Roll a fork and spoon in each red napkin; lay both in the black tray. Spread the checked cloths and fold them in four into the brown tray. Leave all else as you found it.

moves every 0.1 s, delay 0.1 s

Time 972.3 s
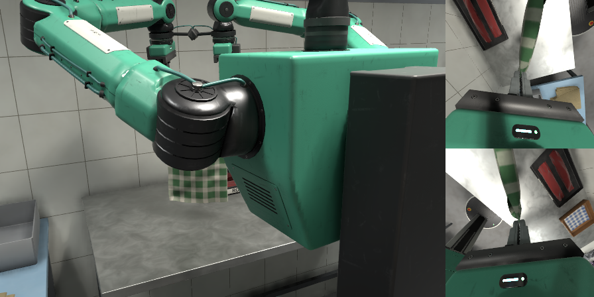C516 R503534530501599514511486598002e590496545 L457534535502599514490514402003e416492444

R500500508501484500500 L501501483501484500500e495494488
R500500508501484500500 L502501483501484500500e496494489
R499501507501484500500 L503500483500485500500e497494489
R498501507501484500500 L504500483500485500500e498493490
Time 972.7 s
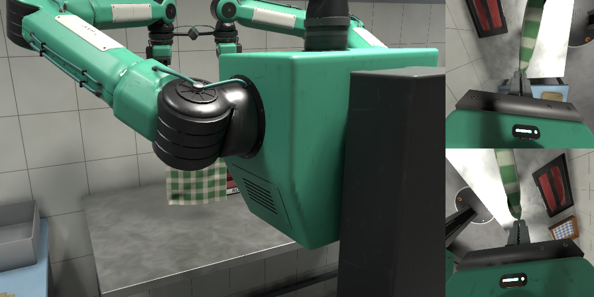C516 R503534533498599515490485598002e592498546 L457535529498599516511516402003e413489438

R498500507501484500500 L504500483501484500500
R497500507501485501500 L504500483501484500500
R497501505501488501500 L505500486501487500500
R498501503500491500500 L504501490500491500500
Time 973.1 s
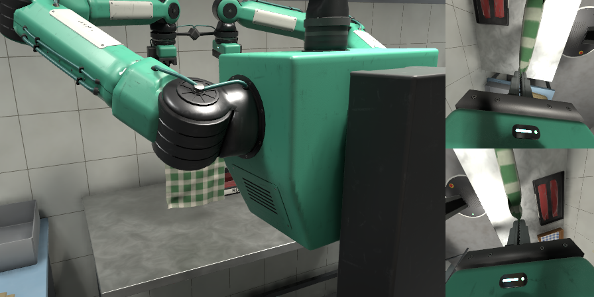C516 R501534537494599516464483592002e593501547 L459535521494599516536517408003e412487433

R499500501500495500500
R500500500
hold
L501500498
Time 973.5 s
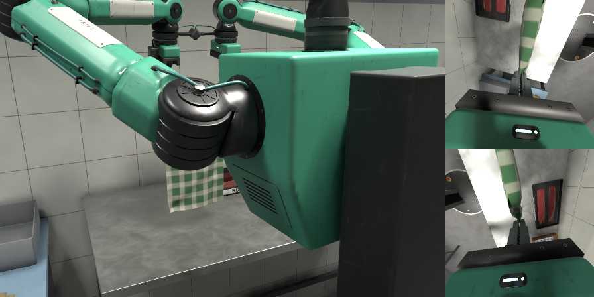C516 R501534539492599515456483588002e593502547 L460535519493599516543517411003e412486432

hold
hold
hold
hold
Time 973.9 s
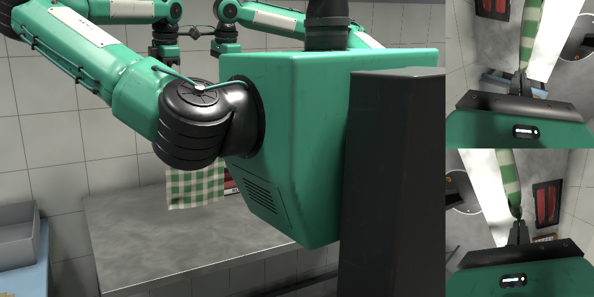C516 R501534539492599516457483588002e593502547 L460535518493599516543517411003e412486432

hold
hold
hold
hold
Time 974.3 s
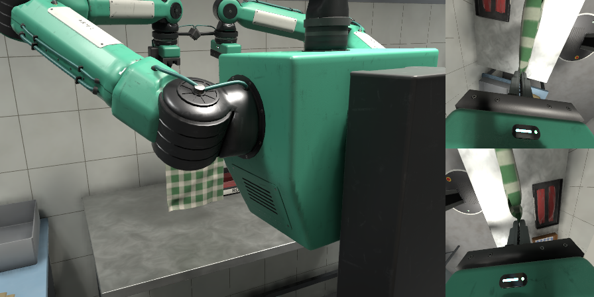C516 R501534539492599516457483588002e593502547 L460535518493599516543517411003e412486432

hold
hold
hold
hold
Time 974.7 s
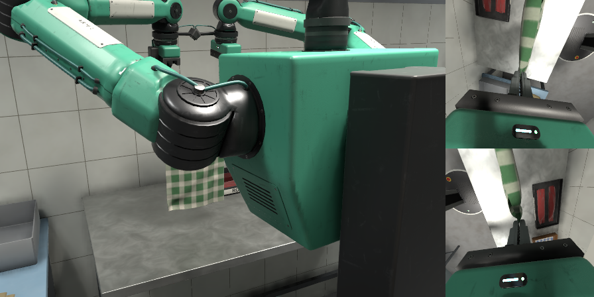C516 R501534539492599516457483588002e593502547 L460535518493599516543517411003e412486432

hold
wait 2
L501500499501499501500 B500498500
B500494500
L501501499500500500500 B501488500
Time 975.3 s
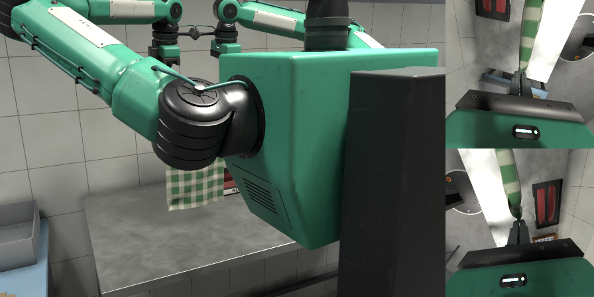C516 R501534539493599516457483588002e593502547 L460535518493599516543517411003e412486432

L502501500 B501481500
B501474500
B502467499
B502461499
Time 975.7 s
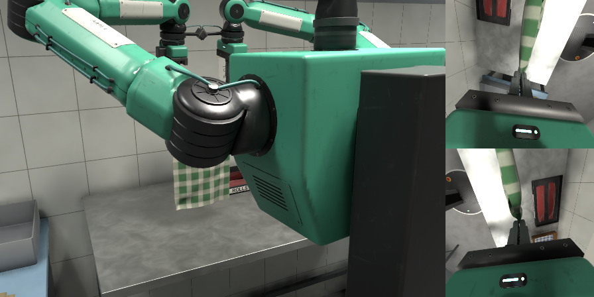C516 R505534542493599516457483588002e600502551 L464535522493598516543518412003e419486436

B502456499
B503451500
B503447500
B503443499
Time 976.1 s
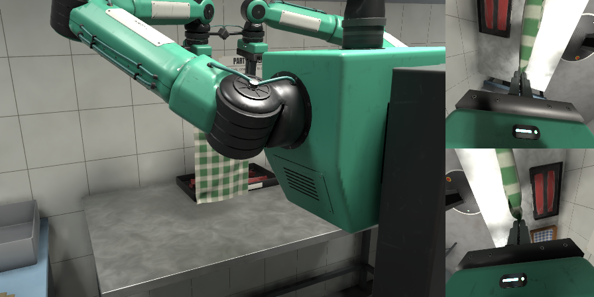C516 R523534553493598516457483589002e616502561 L482535533493598516543518412003e435486447

B503439499
B503435499
B503431499
B504430499
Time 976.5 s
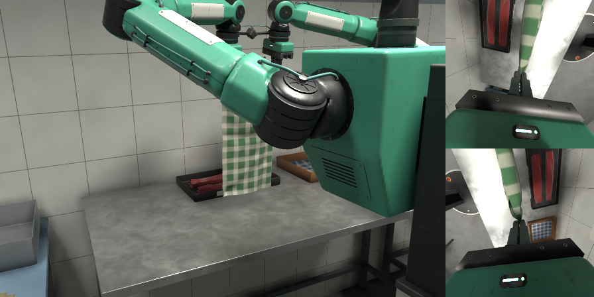C516 R546534568493599516457483589002e639502576 L504535548493598516543518411003e457486462

B504428499
B504427499
B504427499
B504427499
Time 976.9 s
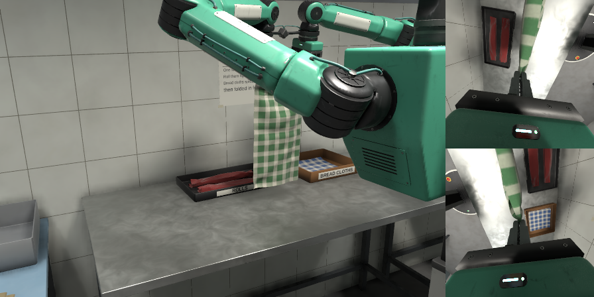C516 R573534585493599516457483589002e665502592 L531535565493598516543518411003e483486479

B503428499
B503430499
B504432499
B504435499
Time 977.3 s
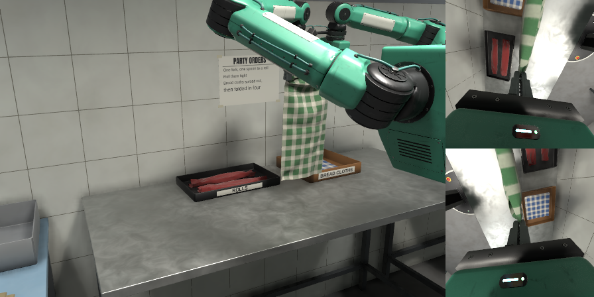C516 R600534602493599516458483589002e692502609 L558535582493598516542518411003e510486496

B503438499
B503442499
B503447499
B503451499
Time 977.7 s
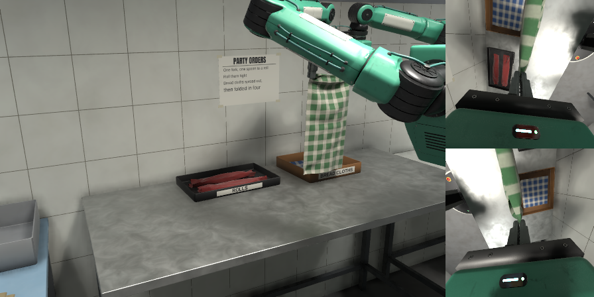C516 R623534617493599515458483589002e715502623 L582535597493598516542518411003e533486511

B502456500
B502463500
B501468499
B501474499
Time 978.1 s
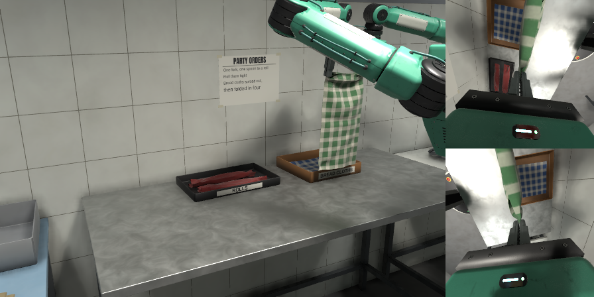C516 R640534627493599515458483589002e732502633 L598535607493598516542518411003e549486522

B501481500
B501488500
hold
hold
